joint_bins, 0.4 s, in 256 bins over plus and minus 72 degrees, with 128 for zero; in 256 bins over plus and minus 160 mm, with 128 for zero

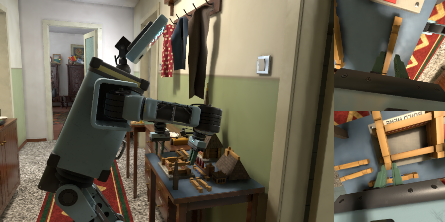R joints 106 20 -101 92 -83 82 -110, 433 -60 71, -26 0 -96, -1 100 0, 14. L joints 93 55 -97 130 -115 80 -12, 342 218 38, 0 0 -100, -100 0 0, 25. Torso joints 436. Base. Camera -41 -1168 517, 29 94 -16, 96 -29 3

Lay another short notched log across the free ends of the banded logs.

126 127 127 126 126 126 127 0 125 127 126 125 124 125 128 58 128 128 128 128
